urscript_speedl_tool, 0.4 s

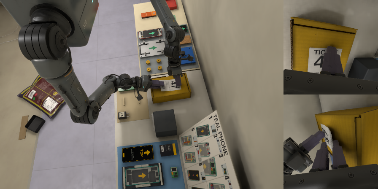R -20 1003 653, 90 42 10, -42 91 -5, 14. L 79 1010 660, 13 93 -33, 10 -34 -93, 0. Base. Camera 1868, -11 85 51, 99 13 0

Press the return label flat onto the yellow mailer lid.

speedl(in_tool([0.001, 0.013, -0.043, 0.00, 0.00, 0.00]), a=5) # right
rq_move(216) # right
speedl(in_tool([0.000, 0.001, -0.002, 0.00, 0.00, 0.00]), a=5) # left
rq_move(255) # left
set_base([0.000, 0.000, 0.000])
